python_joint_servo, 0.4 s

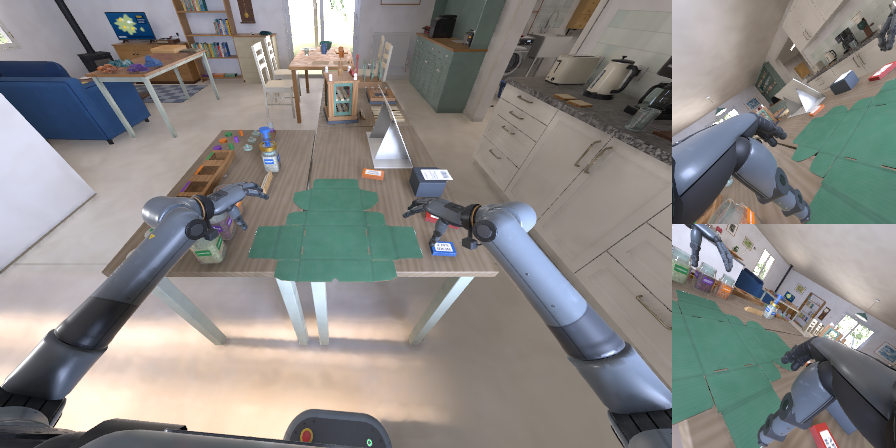R joints 12 47 -12 114 63 -53 -8, 600 -210 947, 23 25 -94, 75 57 33, 92, tips 17 -7 123, 28 100 125, 6 101 125, -17 101 121. L joints 3 51 -4 116 57 -40 -3, 610 286 975, 42 -22 -88, -79 39 -48, 92, tips 17 7 124, 29 -101 125, 6 -101 124, -17 -101 121. Torso joints 663. Base. Head 4 45. Camera 131 6 1420, 70 5 -71, 7 -100 0
right.servo_j([0.218, 0.822, -0.211, 1.984, 1.095, -0.918, -0.145])
right.gripper.move(0.092)
right.move_thumb(0.017, -0.007, 0.123)
right.move_index(0.028, 0.100, 0.125)
right.move_middle(0.006, 0.101, 0.125)
right.move_ring(-0.017, 0.101, 0.121)
left.servo_j([0.051, 0.884, -0.075, 2.028, 0.999, -0.701, -0.058])
left.gripper.move(0.092)
left.move_thumb(0.017, 0.007, 0.124)
left.move_index(0.029, -0.101, 0.125)
left.move_middle(0.006, -0.101, 0.124)
left.move_ring(-0.017, -0.101, 0.121)
torso.move(0.663)
base.move(0.000, 0.000, 0.000)
head.move(0.069, 0.792)

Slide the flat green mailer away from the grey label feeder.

right.servo_j([0.251, 0.751, -0.215, 1.947, 0.941, -0.794, -0.101])
left.servo_j([0.051, 0.884, -0.074, 2.028, 1.000, -0.701, -0.058])
left.move_thumb(0.017, 0.008, 0.124)
left.move_index(0.028, -0.101, 0.125)
base.move(0.000, 0.000, -0.001)
head.move(0.067, 0.794)
